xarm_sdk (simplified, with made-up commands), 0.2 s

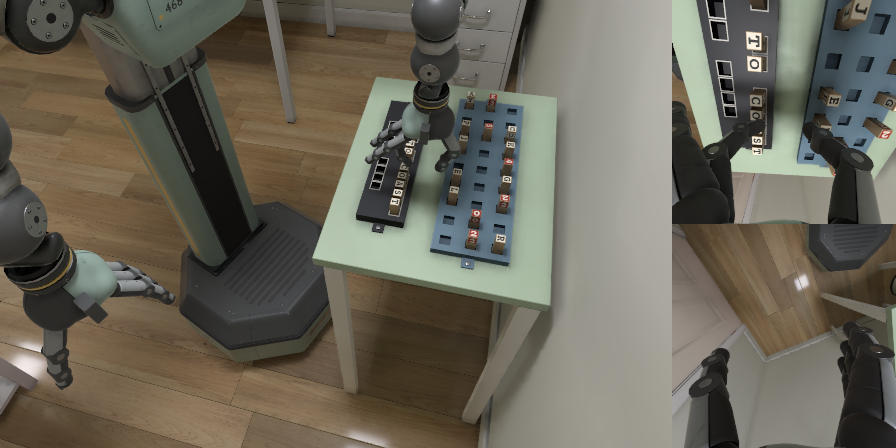R 392 -467 232, 0 0 -100, 0 100 0, 126, tips 0 -75 145, 23 74 147, 0 74 147, -23 74 147. L 509 122 78, 0 0 -100, 93 37 0, 43, tips 0 31 145, 23 -102 129, 0 -29 146, -23 -102 130. Base. Camera 811 -484 803, -40 44 -81, 80 59 -7
right.set_servo_cartesian([391.6, -466.6, 232.4, 179.9, -0.1, -180.0])
right.set_gripper_position(850)
right.move_thumb(0.0, -75.3, 145.1)
right.move_index(23.0, 73.6, 146.7)
right.move_middle(0.0, 73.6, 146.7)
right.move_ring(-23.0, 73.6, 146.7)
left.set_servo_cartesian([509.4, 121.8, 78.2, -179.9, 0.1, 111.5])
left.set_gripper_position(287)
left.move_thumb(0.0, 30.9, 145.0)
left.move_index(23.0, -102.3, 129.2)
left.move_middle(0.0, -29.3, 146.4)
left.move_ring(-23.0, -102.1, 129.6)
base.move(0.0, 0.0, 0.0)

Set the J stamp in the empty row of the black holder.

right.set_servo_cartesian([391.4, -466.9, 232.4, 180.0, -0.1, -180.0])
left.set_servo_cartesian([514.6, 165.8, 77.5, -179.9, -0.1, 111.5])
left.move_thumb(0.0, 30.9, 144.9)
left.move_index(23.0, -102.1, 129.5)
left.move_middle(0.0, -29.4, 146.3)
left.move_ring(-23.0, -102.2, 129.5)
